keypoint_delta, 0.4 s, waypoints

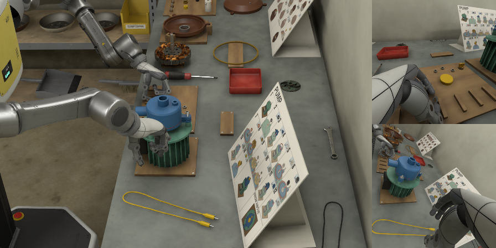R -139 1018 1253, 1 100 0, 75 0 67, 44, tips 14 21 134, 25 80 135, 6 81 135, -11 43 71. L -161 1240 1837, -3 81 -58, -100 0 6, 11, tips 17 -31 122, 18 -71 124, 7 -47 80, -11 -44 71. Base. Camera 1246, -2 59 81, 100 4 0

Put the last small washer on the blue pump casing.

R500500500497500497503500503t500500500m500500500r500500499 L500500500508500500492500501t501495500i501506500m500500499r500500501 B500500500
